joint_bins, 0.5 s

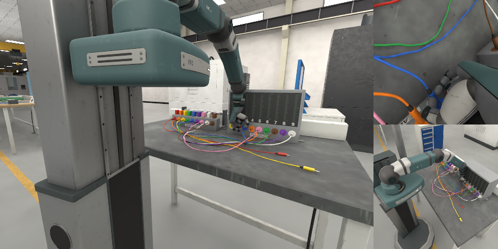R joints -78 80 50 37 -98, 234 657 44, 64 13 -76, -77 18 -61, 3, tips 22 34 106, 19 59 108, 7 45 62. Torso joints 820. Base. Camera 261 -334 260, -34 92 -20, 94 35 0

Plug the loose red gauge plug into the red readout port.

128 127 130 127 128 32 125 124 129 127 133 128 128 127 136 128 128 128 128
